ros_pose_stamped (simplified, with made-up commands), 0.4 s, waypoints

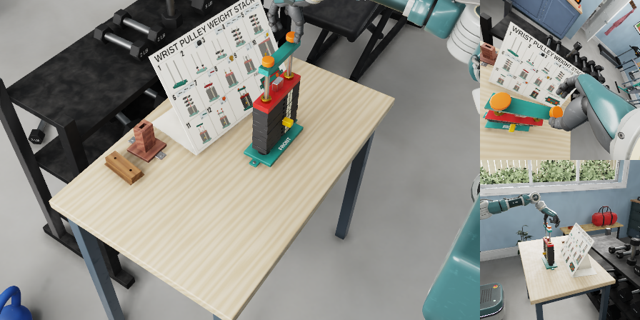R 660 -447 334, 1 1 -100, 97 -26 0, 52, tips 14 10 125, 24 77 125, 6 77 125, -10 40 66, -21 39 60. Base. Camera 125 536 1108, 38 -55 -75, -83 -57 0
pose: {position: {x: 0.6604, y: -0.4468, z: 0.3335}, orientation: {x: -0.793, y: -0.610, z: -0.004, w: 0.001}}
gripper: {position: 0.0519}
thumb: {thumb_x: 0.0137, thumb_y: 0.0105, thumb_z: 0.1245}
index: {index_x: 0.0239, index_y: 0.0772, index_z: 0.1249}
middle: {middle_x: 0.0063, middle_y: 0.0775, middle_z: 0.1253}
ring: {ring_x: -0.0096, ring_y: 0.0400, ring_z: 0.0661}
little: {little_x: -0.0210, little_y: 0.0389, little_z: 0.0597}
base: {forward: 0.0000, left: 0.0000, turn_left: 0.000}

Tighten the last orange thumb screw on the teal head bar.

pose: {position: {x: 0.6782, y: -0.4442, z: 0.3331}, orientation: {x: -0.793, y: -0.610, z: -0.005, w: 0.000}}
gripper: {position: 0.0363}
thumb: {thumb_x: 0.0160, thumb_y: 0.0257, thumb_z: 0.1231}
index: {index_x: 0.0240, index_y: 0.0773, index_z: 0.1249}
middle: {middle_x: 0.0061, middle_y: 0.0768, middle_z: 0.1253}
ring: {ring_x: -0.0097, ring_y: 0.0408, ring_z: 0.0660}
little: {little_x: -0.0216, little_y: 0.0388, little_z: 0.0597}
base: {forward: 0.0003, left: 0.0002, turn_left: 0.002}
